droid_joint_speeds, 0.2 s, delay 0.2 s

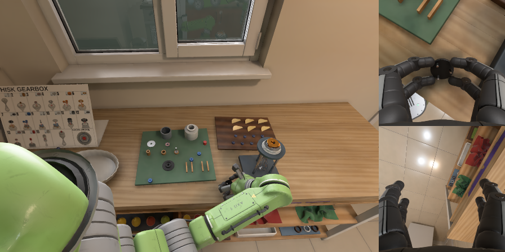R joints 30 0 93 25 107 162 27, 473 -426 185, 0 0 -100, 64 77 0, 126, tips 18 -74 147, 18 74 147, -18 74 147, -18 -74 147. L joints -39 -1 37 71 19 -142 -126, 481 57 12, 26 50 -82, 88 -47 0, 23, tips 19 20 130, 18 -19 131, -18 -19 131, -18 20 131. Torso joints 705. Base. Head 28 46. Camera 104 36 713, 61 33 -72, 47 -88 0

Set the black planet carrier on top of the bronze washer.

[0.00, 0.01, -0.01, 0.00, 0.00, 0.00, 0.00, 0.00, 0.000, 0.000, 0.000, 0.000, 0.000, 0.000, 0.000, 0.000, 0.000, 0.000, 0.000, 0.000, 0.15, 0.00, 0.92, -0.63, 1.08, -1.02, 1.03, 0.94, 0.000, 0.000, 0.000, 0.000, 0.000, 0.000, 0.000, 0.000, 0.000, 0.000, 0.000, 0.000, 0.000, 0.000, 0.000, 0.00, 0.00, 0.00]
